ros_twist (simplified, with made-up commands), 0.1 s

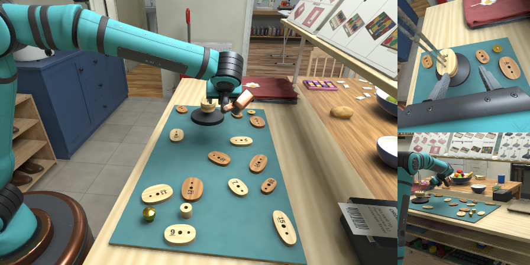R 842 212 113, 7 71 -70, 100 -9 0, 68. Camera 717 -580 461, 5 85 -52, 100 -5 0

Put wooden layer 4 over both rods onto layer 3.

twist: {linear: {x: 0.258, y: -0.005, z: -0.056}, angular: {x: -0.05, y: -0.01, z: 0.21}}
gripper: {position: 0.068}
